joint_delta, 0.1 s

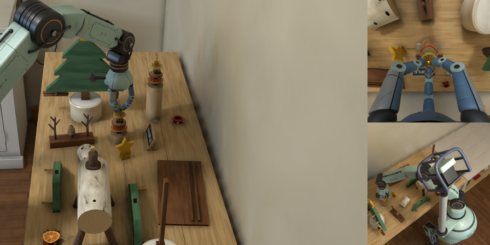R joints -42 36 79 -8 57 -14, 421 387 139, 0 0 -100, 51 86 0, 14, tips 0 -15 146, 13 7 146, -12 7 147. Torso joints 210. Base. Camera 312 -1148 1147, 18 80 -57, 98 -16 8

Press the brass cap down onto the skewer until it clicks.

R499493497501510499544t500477500i520512500m479512500 B500500500
